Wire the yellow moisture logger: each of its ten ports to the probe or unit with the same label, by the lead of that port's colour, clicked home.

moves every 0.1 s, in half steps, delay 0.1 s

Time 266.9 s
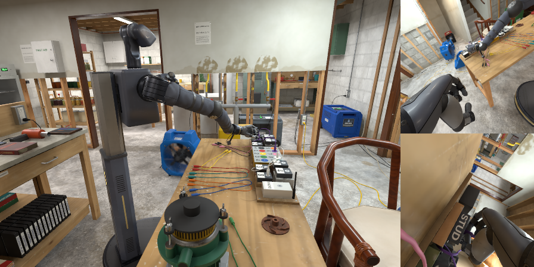C517 R596616593584525452549502587000t517537606i518556608m507545562r490543556l478542551e517556534 L461565684492596474405500531008t517469606i518437608m506457574r490459566l478461559e374532670

hold
R500502500t503521486i505479485
R500500500t501508495i502491495e501492502
R496494501t500499500i500500501
R491486504t500498500i500502500
R483464508t499497500i499503499
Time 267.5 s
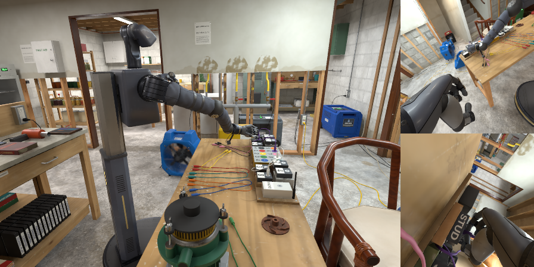C517 R595615594584526453549503587001t518535606i519557609m507545562r490543556l478542551e518555535 L461565684492596474405500531008t517469606i518437608m506457574r490459566l478461559e374532670

R470440510502502501500t499496500i499504499
R450424506506508508500t500497500i499505500m500499505r500499502l500499503
R434414500510514515500m500498507r500498506e532432474
R418408482514520523500m500498508r500499504l501498506e533428466
R404406464521526529500m500500506e531434457
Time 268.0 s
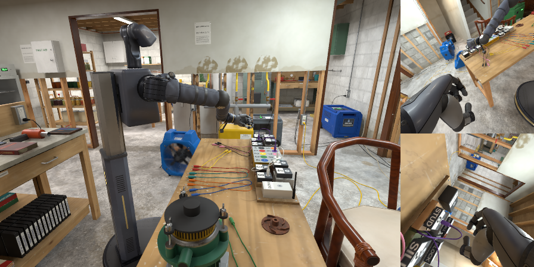C517 R582597595578535449554501584007t517531606i518563608m507543568r490541560l478541554e525542529 L461565684492596474405500531008t517469606i518437608m506457574r490459566l478461559e374532670

R401406446525530530500m500501505r500498504l500500503
R404408435527532531500l500500502
R413418425529532529500l500500502
R420434417530532527500r500500502e516478432
R426458410530534525500e513472425
